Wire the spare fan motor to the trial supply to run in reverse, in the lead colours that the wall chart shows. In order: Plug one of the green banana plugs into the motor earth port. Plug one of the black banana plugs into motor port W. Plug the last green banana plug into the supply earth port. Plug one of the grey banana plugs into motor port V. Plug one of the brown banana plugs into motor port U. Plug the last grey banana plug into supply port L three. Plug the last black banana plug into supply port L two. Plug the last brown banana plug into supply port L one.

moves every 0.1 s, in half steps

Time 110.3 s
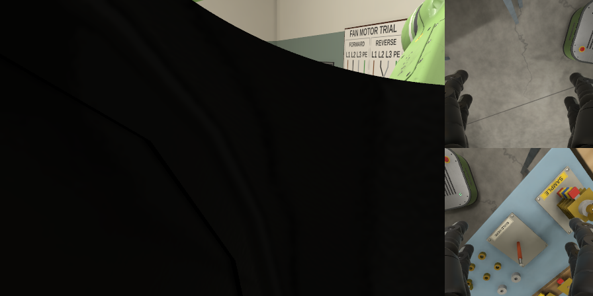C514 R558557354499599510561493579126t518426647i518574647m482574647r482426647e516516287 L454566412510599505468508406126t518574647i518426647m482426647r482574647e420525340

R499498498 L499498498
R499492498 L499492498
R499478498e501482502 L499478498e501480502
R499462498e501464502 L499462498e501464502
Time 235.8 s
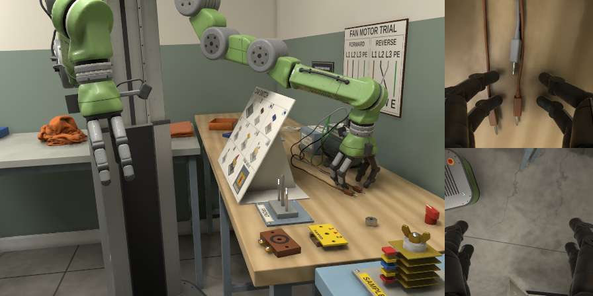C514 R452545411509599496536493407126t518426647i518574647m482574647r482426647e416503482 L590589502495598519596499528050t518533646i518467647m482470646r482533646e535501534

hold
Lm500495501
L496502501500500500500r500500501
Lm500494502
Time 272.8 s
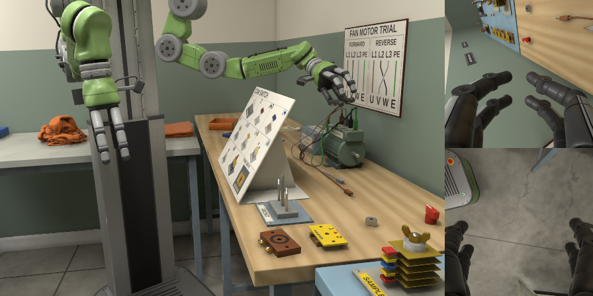C514 R442545442509600496537493407126t518426647i518574647m482574647r482426647e407501513 L590532524533549420511583555017t518517647i518483646m482483647r482517647e495508597

L487538472548520477500e516490478
L485540473549524482500
L485542476548526484500
L486544481547528486500
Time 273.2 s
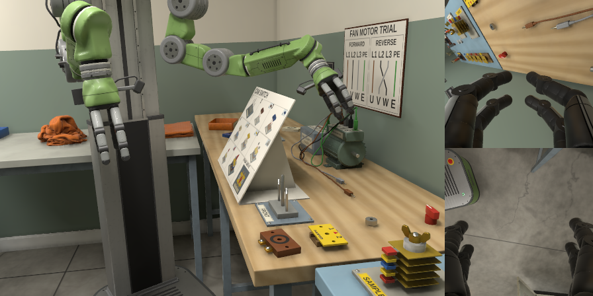C514 R442545442509600496537493407126t518426647i518574647m482574647r482426647e407501513 L588542519528571435533556576017t518517647i518483646m482483647r482517647e499506592

L488544484546530488500
L488544487546532491500
L489544488544534492500
L490546493542536494500
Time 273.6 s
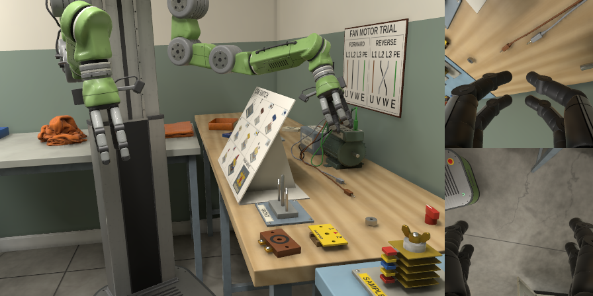C514 R442545442509600496537493407126t518426647i518574647m482574647r482426647e407501513 L585553516520587455555528579017t518517647i518483646m482483647r482517647e505503585

L491548494542538496500
L490548497540538500500
L492548499538540502500
L494548499535542504500
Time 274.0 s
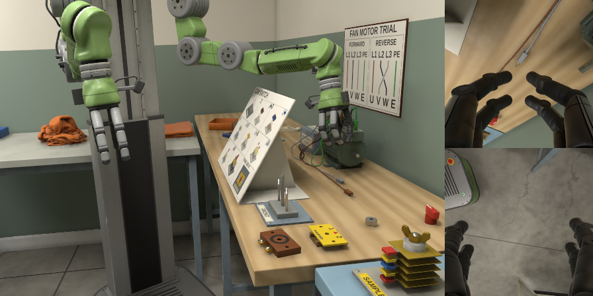C514 R442545442509599496537493407126t518426647i518574647m482574647r482426647e407501513 L584564516510597478576507564017t518517647i518483646m482483647r482517647e513500576

L497550502534544505500
L498550507532544506500
L497550510530544508500
L497540510523536508500
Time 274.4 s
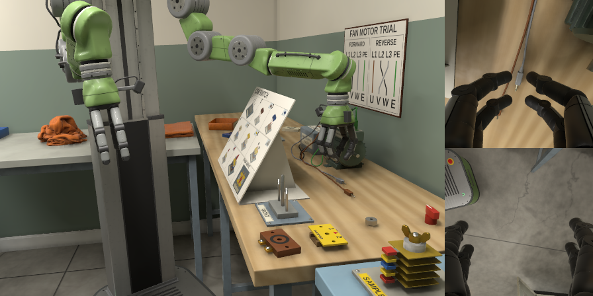C514 R443545442509600496537493407126t518426647i518574647m482574647r482426647e407501513 L583575518501600499593500537017t518517647i518483646m482483647r482517647e522496566

Re502498496 L499528508516526505500e526500471
L498514507510514503500
hold
hold
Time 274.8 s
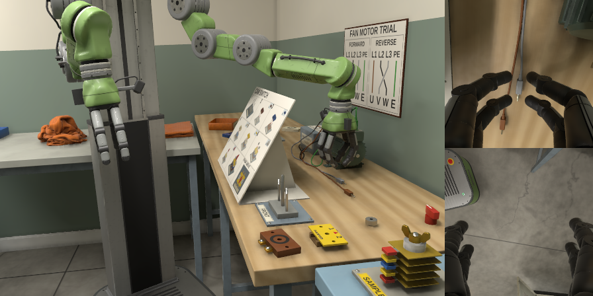C514 R443545442509600496537493407126t518426647i518574647m482574647r482426647e406501513 L583578519498600505596500528017t518517647i518483646m482483647r482517647e525496562

hold
L500514507500514500500
L504532512500526500500
L505540511500520500500
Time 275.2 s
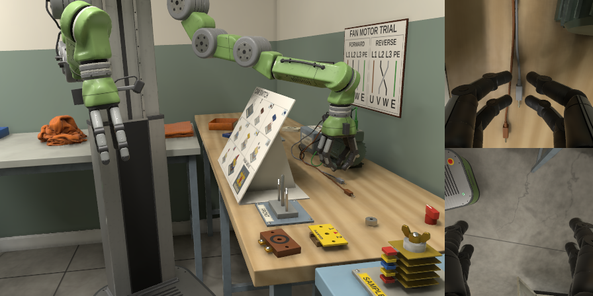C514 R442545442509599496537493407126t518426647i518574647m482574647r482426647e406501513 L584583520499600505598500517017t518517647i518483646m482483647r482517647e526497563

L504536505
L502528503
L500520503
L502510503
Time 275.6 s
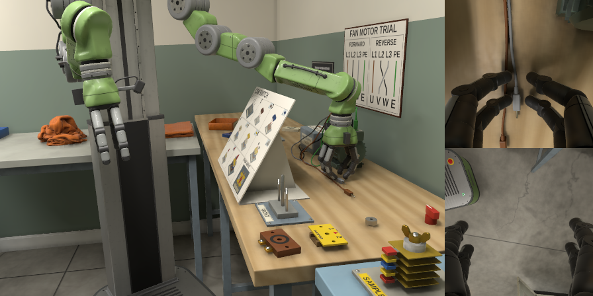C514 R443545442509600496537493407126t518426647i518574647m482574647r482426647e406501513 L585588520499600505599500516017t518517647i518483646m482483647r482517647e528498561

L504504505497500500500
L506502505
L506504505497500500500
L505504504
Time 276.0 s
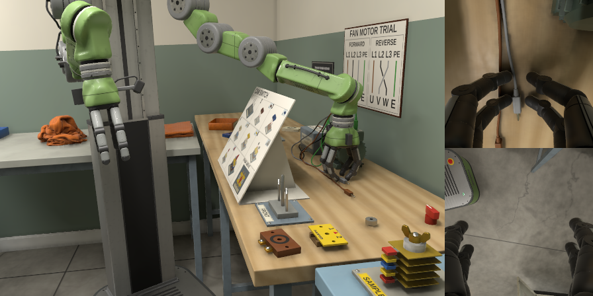C514 R442545442509599496537493407126t518426647i518574647m482574647r482426647e406501513 L587589521499600504599500516017t518517647i518483646m482483647r482517647e530498561

L500504503
hold
hold
Lr500501500
L497502502
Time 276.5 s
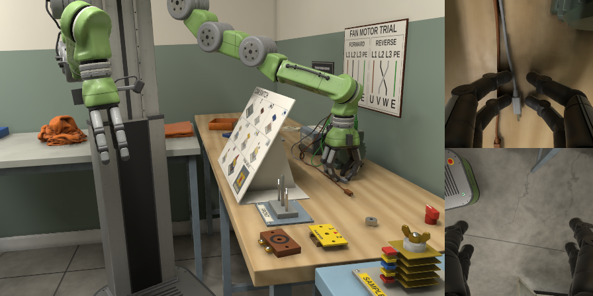C514 R442545442509599496537493407126t518426647i518574647m482574647r482426647e407501513 L587590521499600503599500516017t518517647i518483646m482483647r482516646e530498561

hold
hold
Lt500497500i500502500m500503500r500498500
Lt500495500i500505500m500505500r500496500
Lt500495500
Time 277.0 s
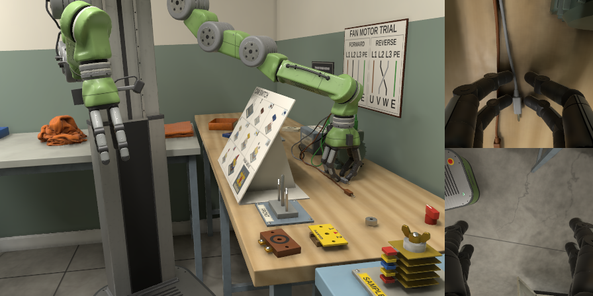C514 R442545442509599496537493407126t518426647i518574647m482574647r482426647e407501513 L587590521499600503599500516011t518513647i518486647m482485647r482515646e530497561

Lt500495500i500505500m500505500r500495500
Lt500495500i500505500m500505500r500495500
Lt500495500i500505500m500505500
Lt500495500i500505500m500501500r500501500
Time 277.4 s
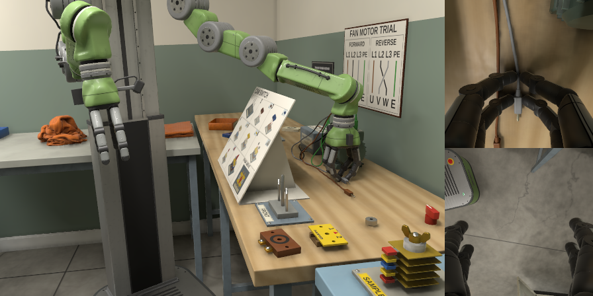C514 R442545442509599496537493407126t518426647i518574647m482574647r482426647e407501513 L588590521499600503599500516001t518507647i518491647m482487647r482512647e530497561

Lt500495500i500505500
Lt500495500i500506500
Lt500494499i500507499
L495500504t500494499i500508499
